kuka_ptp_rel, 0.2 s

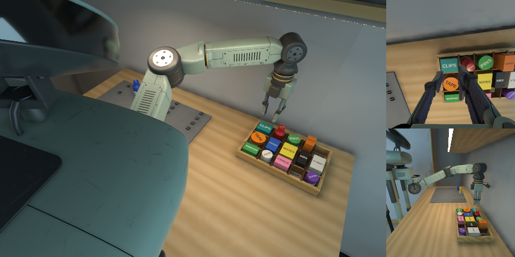R joints -11 111 86 81 70 96 -53, 703 -300 128, 0 0 -100, -32 -95 0, 33. Torso joints 569. Base. Camera 27 -252 677, 66 24 -71, 35 -94 0

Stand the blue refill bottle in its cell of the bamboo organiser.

PTP_REL {A1 -7.02, A2 0.08, A3 -1.47, A4 4.41, A5 -0.35, A6 0.19, A7 2.84}
GRIP(33.3)
